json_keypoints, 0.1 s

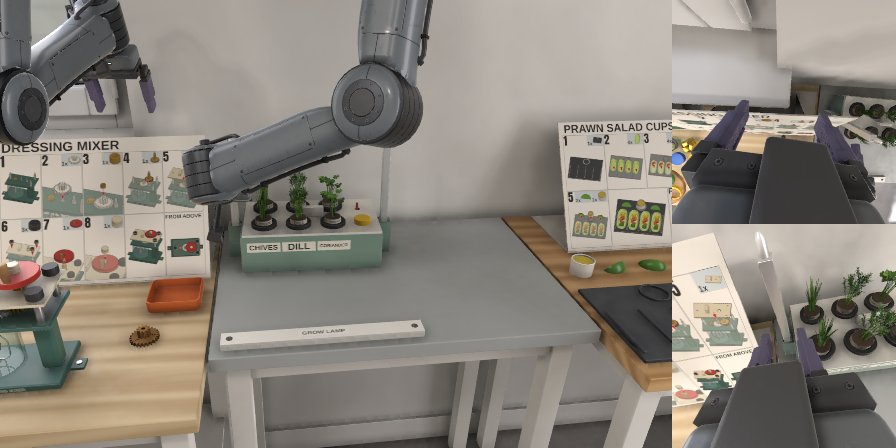R 261 51 176, 87 7 -49, 8 -100 0, 36. L 357 271 332, 34 0 -94, 0 -100 0, 94. Base. Camera -758 -154 617, 89 -1 -45, 0 -100 1
{"right": {"points": [156.7, 42.1, 234.3, 258.7, 78.4, 175.6, 263.4, 22.7, 175.8]}, "left": {"points": [315.7, 270.6, 445.2, 356.5, 213.6, 332.3, 356.9, 327.6, 332.4]}, "base": [0.0, 0.0, 0.000]}

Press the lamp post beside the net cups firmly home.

{"right": {"points": [167.9, 44.0, 227.9, 269.5, 80.6, 168.7, 274.3, 24.9, 168.9]}, "left": {"points": [315.5, 270.3, 445.0, 356.2, 213.2, 332.2, 356.6, 327.2, 332.2]}, "base": [0.0, -0.1, 0.000]}
